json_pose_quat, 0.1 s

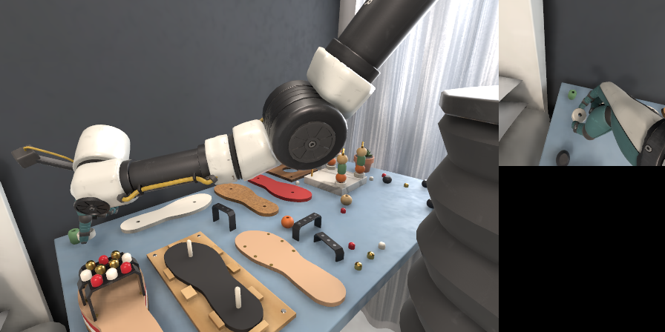R 533 -515 54, 31 5 -95, 16 -99 0, 16, tips 15 24 124, 15 65 125, 6 44 68, -10 40 61, -21 40 55. Base. Camera 318 22 346, -23 -91 -33, -97 26 -4
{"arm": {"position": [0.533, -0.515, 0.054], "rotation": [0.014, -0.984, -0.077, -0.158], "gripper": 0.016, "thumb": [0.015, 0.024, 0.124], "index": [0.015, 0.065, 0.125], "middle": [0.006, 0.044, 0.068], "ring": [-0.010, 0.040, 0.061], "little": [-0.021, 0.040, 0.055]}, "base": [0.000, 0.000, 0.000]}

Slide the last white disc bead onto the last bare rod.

{"arm": {"position": [0.532, -0.515, 0.062], "rotation": [0.014, -0.984, -0.076, -0.157], "gripper": 0.001, "thumb": [0.015, 0.029, 0.123], "index": [0.016, 0.061, 0.124], "ring": [-0.010, 0.041, 0.060], "little": [-0.021, 0.041, 0.054]}}
